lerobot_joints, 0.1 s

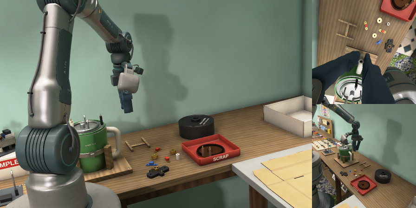R joints 10 20 106 -1 54 -129, 527 -90 204, -1 -1 -100, -87 -49 2, 12. Torso joints 171. Camera -866 -457 681, 93 17 -31, 15 -98 -10
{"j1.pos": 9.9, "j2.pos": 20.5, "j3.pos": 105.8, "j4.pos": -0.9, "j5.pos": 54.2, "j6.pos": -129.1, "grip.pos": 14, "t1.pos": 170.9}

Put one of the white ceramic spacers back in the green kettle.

{"j1.pos": 4.4, "j2.pos": 15.2, "j3.pos": 107.7, "j4.pos": -0.5, "j5.pos": 58.2, "j6.pos": -119.8, "grip.pos": 10, "t1.pos": 170.9}
